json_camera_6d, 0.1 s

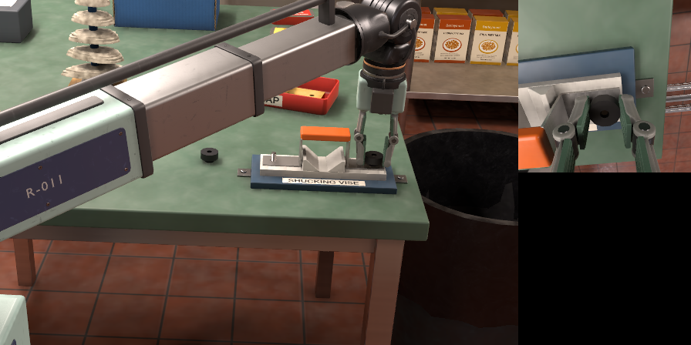R 183 -29 1378, -4 88 46, 99 8 -7, 28. Base. Camera 653, 4 -88 -46
{"arm": {"position": [0.183, -0.029, 1.378], "rotation": [0.098, -0.459, 0.883, 0.994, 0.079, -0.069], "gripper": 0.028}, "base": [0.000, 0.000, 0.000]}

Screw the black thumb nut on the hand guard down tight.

{"arm": {"position": [0.183, -0.030, 1.377], "rotation": [0.277, -0.437, 0.856, 0.960, 0.162, -0.228], "gripper": 0.000}, "base": [0.000, 0.000, 0.000]}
